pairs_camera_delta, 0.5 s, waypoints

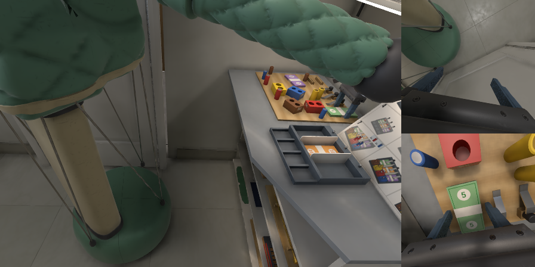R 612 -102 946, -7 75 65, -3 -65 76, 76. L -668 -140 1083, -7 75 65, -77 -46 44, 110. Base. Camera 1306, 7 -75 -65

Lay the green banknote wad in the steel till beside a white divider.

R: position x=+0 y=+1 z=+0 rotation rx=+0.0 ry=-0.1 rz=+0.1 grip=-27 | L: position x=+0 y=+0 z=+0 | base forward=+0 left=+0 turn_left=+0.0
